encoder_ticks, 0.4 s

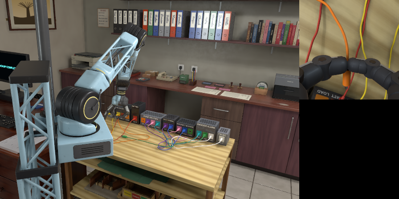R joints -41 56 31 92 -30 43 -77, 365 639 881, -11 -1 -99, -94 33 10, 0, tips 0 -14 158, 30 95 176, 0 7 160, -30 95 176. Torso joints 585. Base. Camera -5 -985 1565, 33 89 -31, 94 -34 4
1576,2686,2397,3100,1712,2542,1167,0,0,-14,158,30,95,176,0,7,160,-30,95,176,585,0,0,2048

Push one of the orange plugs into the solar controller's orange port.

1539,2721,2345,3018,1772,2530,1337,0,0,-9,156,30,95,176,0,-1,156,-30,95,176,585,0,0,2048
